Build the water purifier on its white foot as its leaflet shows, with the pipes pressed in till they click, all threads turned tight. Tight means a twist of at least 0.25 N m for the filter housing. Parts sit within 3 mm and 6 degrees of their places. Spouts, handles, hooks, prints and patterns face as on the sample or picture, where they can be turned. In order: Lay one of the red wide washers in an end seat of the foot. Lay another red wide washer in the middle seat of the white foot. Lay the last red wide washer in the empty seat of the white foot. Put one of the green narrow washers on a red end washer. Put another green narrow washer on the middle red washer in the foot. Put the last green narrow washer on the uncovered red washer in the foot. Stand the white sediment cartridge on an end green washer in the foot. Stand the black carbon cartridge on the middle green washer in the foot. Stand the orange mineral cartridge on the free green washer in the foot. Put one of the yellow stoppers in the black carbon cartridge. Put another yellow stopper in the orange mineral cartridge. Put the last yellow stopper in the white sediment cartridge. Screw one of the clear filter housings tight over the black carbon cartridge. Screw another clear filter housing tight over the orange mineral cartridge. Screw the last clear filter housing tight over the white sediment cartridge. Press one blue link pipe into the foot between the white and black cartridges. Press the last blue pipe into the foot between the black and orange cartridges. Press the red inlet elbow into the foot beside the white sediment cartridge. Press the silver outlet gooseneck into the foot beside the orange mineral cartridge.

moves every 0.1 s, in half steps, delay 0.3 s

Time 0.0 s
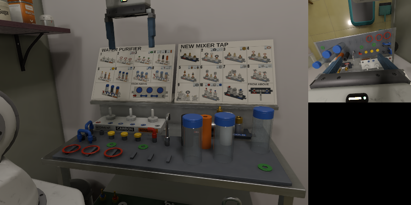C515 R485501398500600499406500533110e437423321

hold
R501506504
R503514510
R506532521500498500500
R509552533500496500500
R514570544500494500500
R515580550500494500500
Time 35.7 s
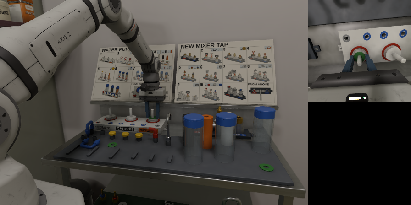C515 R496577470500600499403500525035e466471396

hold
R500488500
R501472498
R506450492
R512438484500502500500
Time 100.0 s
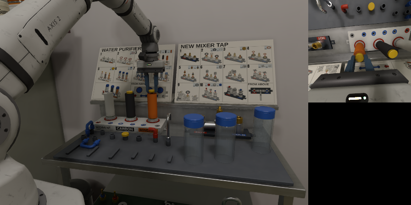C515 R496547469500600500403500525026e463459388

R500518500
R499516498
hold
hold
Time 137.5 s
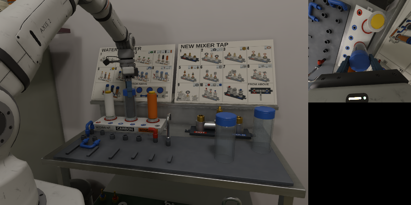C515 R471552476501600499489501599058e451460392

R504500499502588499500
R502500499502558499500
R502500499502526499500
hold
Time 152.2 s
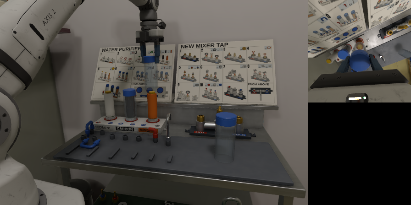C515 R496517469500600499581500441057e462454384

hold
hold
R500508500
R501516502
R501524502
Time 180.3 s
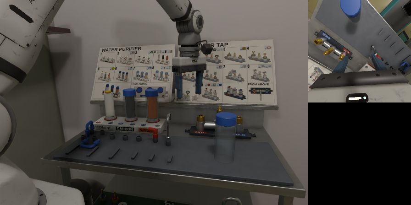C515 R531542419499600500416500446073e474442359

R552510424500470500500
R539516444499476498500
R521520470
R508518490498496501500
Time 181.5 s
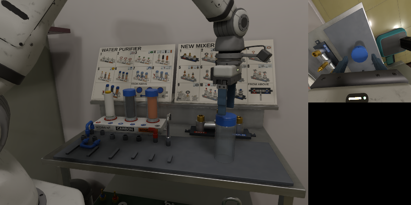C515 R550548392499600499443499418073e484442348

R500536500
R500542500
R500538500
R499528498
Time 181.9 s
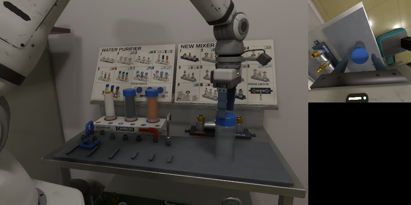C515 R550551392499600499443499418073e484443349

R499514498
hold
hold
R500498500500500500474
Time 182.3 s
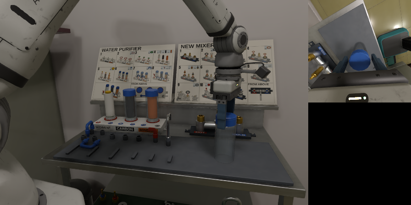C515 R550558391499600499443499418073e487445350

hold
hold
hold
hold
hold
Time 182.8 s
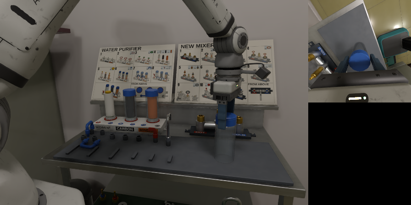C515 R550558391499600499443499418060e487445350

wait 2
R500488500
R498470501
R497442503
R491420506502496499500
R478410518500488500500
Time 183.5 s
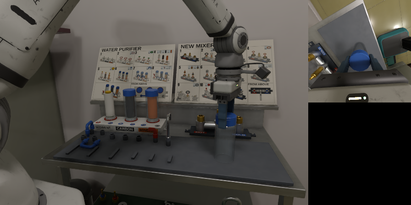C515 R550557391499600499443499418058e487445350

R461412533500480500500
R442430553500470500500
R426448565500462500500
R418464574500458500500
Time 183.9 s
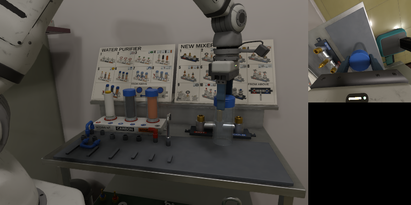C515 R548542393499600500446499416058e481440347

R414472575500456500500
R412476575500456500500
R412474575501456502500
R413474577501456502500
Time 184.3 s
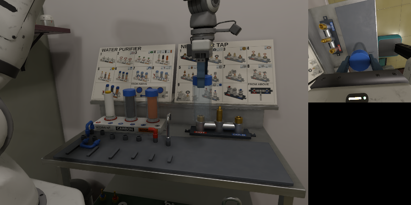C515 R533530406500600499470499405058e470435349

R415476577501456502500
R413476577500456500500
R412476575502456499500
R412476575502456501500
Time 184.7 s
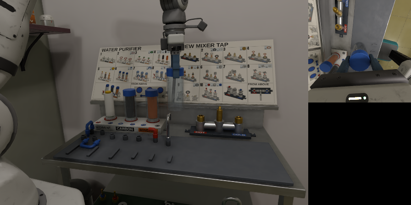C515 R515525422500600499503499400058e462434353

R414474575501456502500
R415474577500456500500
R413476577500456500500
R412476575501456502500
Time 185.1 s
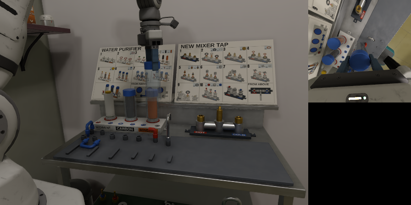C515 R496520439500600499535499406058e456435360

R414476575501456502500
R415476577502456501500
R412476575502456499500
R412474575500456500500
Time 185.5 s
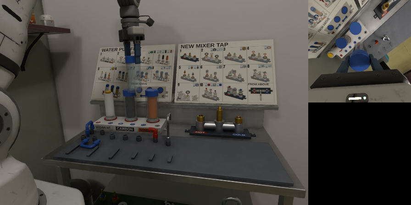C515 R477514455500600499564499423058e450439369

R416478574500456500500
R428498563501462502500
R444518548501472502500
R466534530502484499500
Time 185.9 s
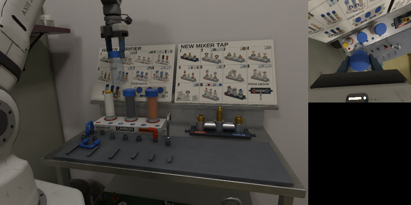C515 R459509472501600499585499448058e444447381

R485540514502492499500
R496530501
R500516500
R500506500
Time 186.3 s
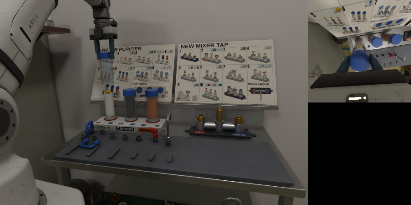C515 R446513483501600499595499468058e439456391

hold
hold
hold
hold
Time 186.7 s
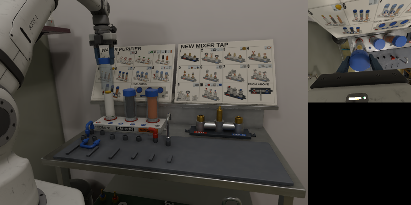C515 R446517483501600499595499469058e439456391

R500508500
R500518500
R500526500
R500528500
R500536500
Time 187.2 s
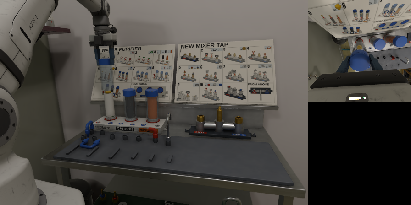C515 R446519483501600500595499469058e439456391

R499546498
R500558500
R500566500
R500570500
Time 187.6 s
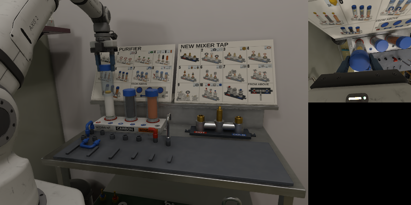C515 R446526483501600500595499469058e439457391

R499568498
R499554498
R500540500
R500526500
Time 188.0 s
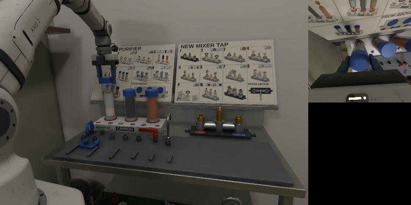C515 R446540483501600499595499469058e439459393

R500518500
R500514500
R501512498
R501506498
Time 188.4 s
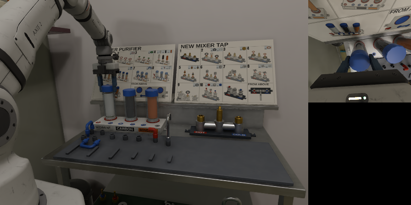C515 R446548483501600499595499469058e440461395

hold
hold
R502502499500524500500
R502500499500552500500
R502500499500580500500
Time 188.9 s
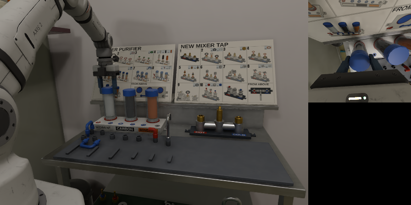C515 R446550483500600499595499469058e440462395

R502500499500600500500
R502500499500610500500
R502500499500612500500
R502500499500610500500
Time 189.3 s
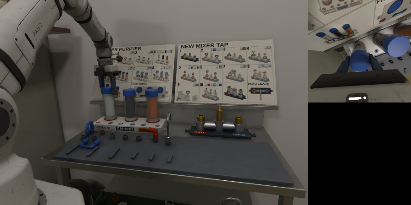C515 R446550483500600499579499439058e440462395

R502500499500610500500
R502500499500612500500
R502500499500612500500
R500500500500612500500
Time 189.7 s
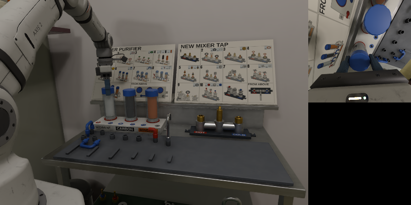C515 R446550483500600499510499400058e440462395

R500500500500612500500
R500500500500610500500
R500500500500610500500
R500500500500612500500
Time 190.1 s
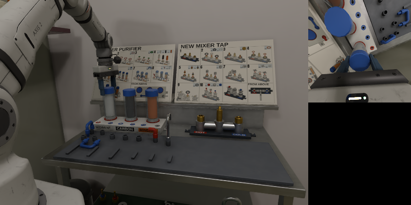C515 R446550482500600499433500426058e440462395

R500500500500612500500
R500500500500612500500
R500500500500610500500
R500500500500610500500
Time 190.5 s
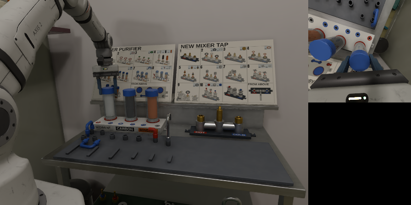C515 R446550482500600499400500498058e440461395

R500500500500612500500
R500500500500612500500
R501500502500612500500
R501500502500610500500
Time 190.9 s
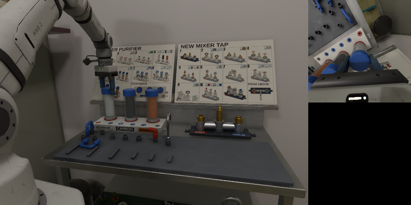C515 R445551482500600499431501572058e440462395

R501500502500610500500
R501500502500612500500
R502500501500612500500
R502500501500612500500
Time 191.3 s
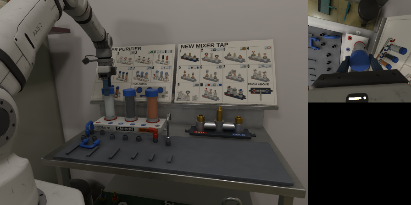C515 R445551483500600499506501600058e440462395

R502500501500608500500
R502500499500590500500
R502500499500566500500
R502500499500536500500
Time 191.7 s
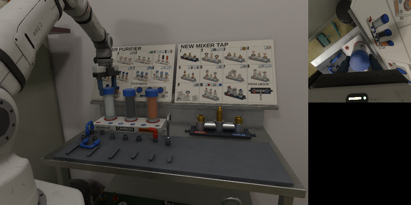C515 R445551483500600499577500563058e440462396

hold
R500500500500502500500
hold
hold
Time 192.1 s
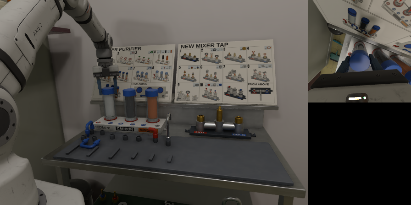C515 R446551483500600499598500518058e440462396

R502500499500500500510
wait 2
R500500500
R498500501500496500500
R500500500500474500500
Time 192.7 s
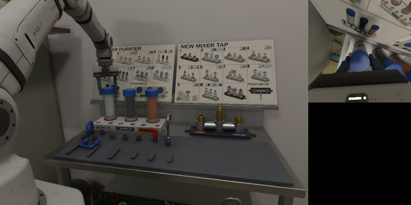C515 R446551483500600499599500517061e440462395

R501500498500450500500
R499500498500422500500
R499498498500400500500
R500498500500390500500
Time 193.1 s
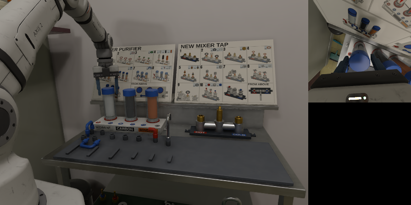C515 R446551483500600499596500530068e440462396

R500500500500390500500
R500500500500390500500
R500500500500388500500
R500498500500388500500
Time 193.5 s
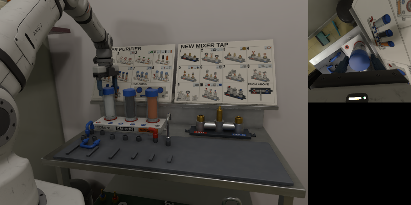C515 R446551483501600499560500580068e440462395

R500498500500390500500
R500500500500390500500
R499500498500388500500
R499500498500388500500
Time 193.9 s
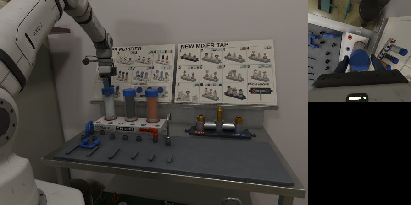C515 R446551483501600500472501596068e440462395

R500498500500390500500
R500500500500390500500
R500500500500388500500
R500500500500388500500
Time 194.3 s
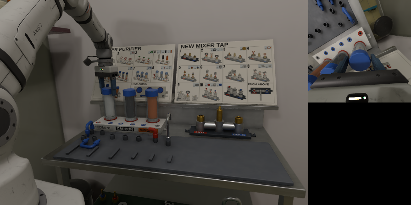C515 R446551483500600500416501554068e440462395

R500498500500390500500
R500500500500390500500
R500500500500388500500
R499500498500388500500
